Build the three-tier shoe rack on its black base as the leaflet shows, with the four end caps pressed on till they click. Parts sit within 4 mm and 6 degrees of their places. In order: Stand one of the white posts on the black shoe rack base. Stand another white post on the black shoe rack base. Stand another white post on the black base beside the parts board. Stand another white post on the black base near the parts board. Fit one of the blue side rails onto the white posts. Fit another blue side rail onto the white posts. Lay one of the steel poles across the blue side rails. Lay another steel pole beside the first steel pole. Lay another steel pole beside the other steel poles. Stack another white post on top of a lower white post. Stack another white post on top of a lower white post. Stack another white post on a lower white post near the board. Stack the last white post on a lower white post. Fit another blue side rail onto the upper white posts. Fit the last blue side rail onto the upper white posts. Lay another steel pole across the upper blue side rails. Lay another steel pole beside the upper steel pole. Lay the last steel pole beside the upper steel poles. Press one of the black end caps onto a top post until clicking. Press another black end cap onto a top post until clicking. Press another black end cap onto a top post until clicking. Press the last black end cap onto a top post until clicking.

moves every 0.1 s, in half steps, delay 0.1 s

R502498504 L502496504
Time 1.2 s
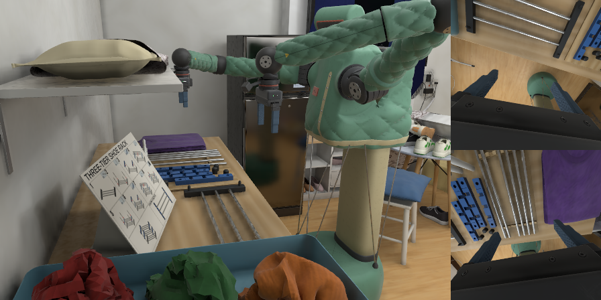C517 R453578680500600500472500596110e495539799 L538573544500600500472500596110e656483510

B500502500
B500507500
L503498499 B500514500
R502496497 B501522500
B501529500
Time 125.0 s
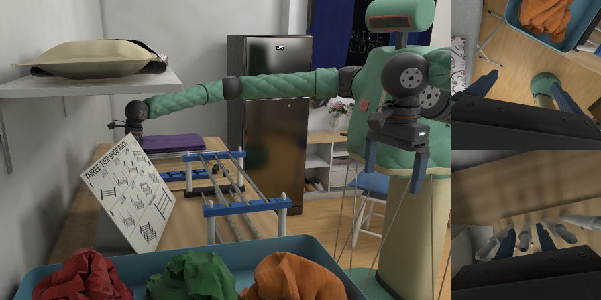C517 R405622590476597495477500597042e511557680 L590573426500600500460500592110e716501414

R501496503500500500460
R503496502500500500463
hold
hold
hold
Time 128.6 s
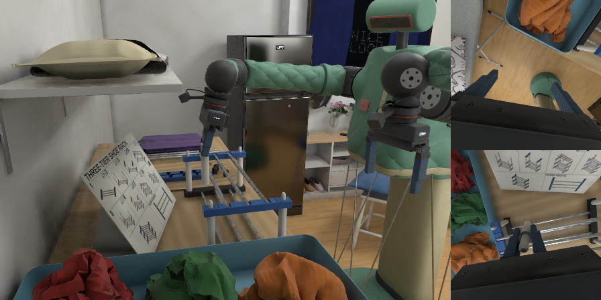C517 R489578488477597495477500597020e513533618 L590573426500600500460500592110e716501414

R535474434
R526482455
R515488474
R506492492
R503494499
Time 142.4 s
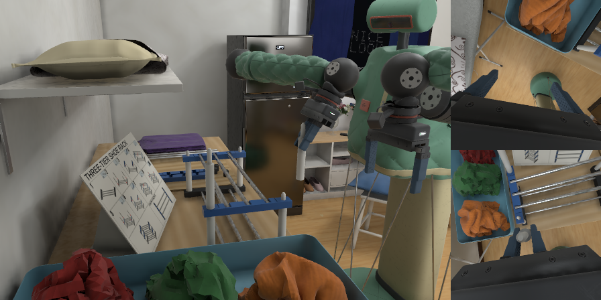C517 R553572484452587488477500597020e520524602 L590573426500600500460500592110e715501413

hold
hold
R495498497
R488498489
R475498480
R466500472
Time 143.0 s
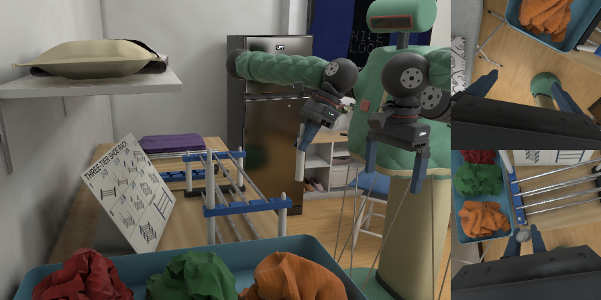C517 R552572483453587488477500597020e520524601 L590573426500600500460500592110e715501413

R461504468
R464506468499500502500e507520476
R471510475
R480516484
R490520493
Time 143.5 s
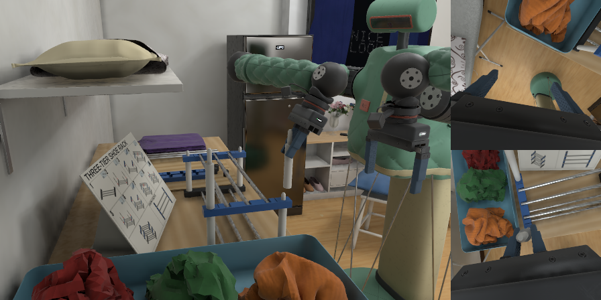C517 R542574474452587489477500597020e521526598 L590573426500600500460500592110e715501413

R497520501
R501518503
R503518502
R503516502
R502512504
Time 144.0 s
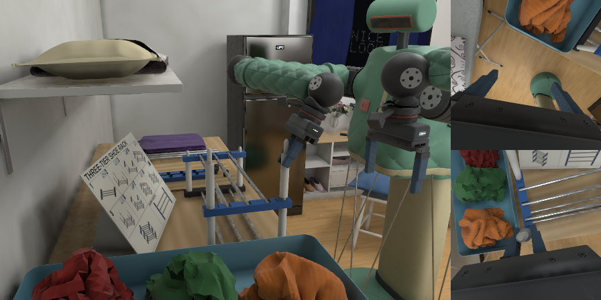C517 R541580473452587488477500597020e521529597 L590573426500600500460500592110e715501414

R502506504
hold
hold
R502502501500500500521
hold
hold
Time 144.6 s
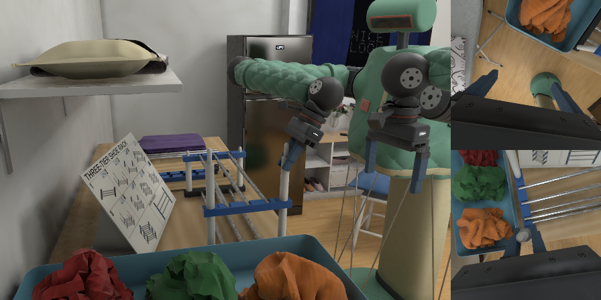C517 R541582473452587488477500597020e521530597 L590573426500600500460500592110e715501413

R501500503
hold
R502496504500500500500
hold
hold
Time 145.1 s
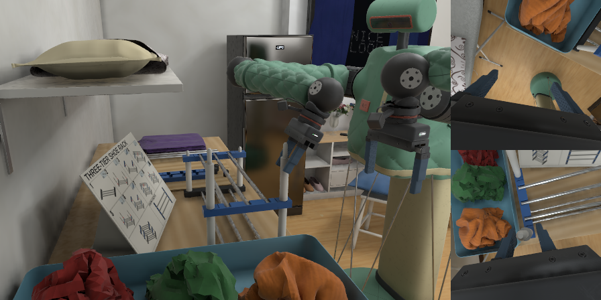C517 R541583473452587489477500597041e521530597 L590573426500600500460500592110e715501414

hold
R501486503
R503472502
R514462507
R525460513
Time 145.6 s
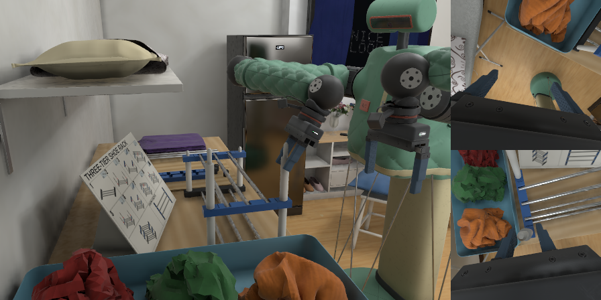C517 R541579473452587489477500597041e521528597 L590573426500600500460500592110e715501414

R536460522
R542464534501500498500
R529474549
R507486561499500497500e483512535
R479496573501500496500
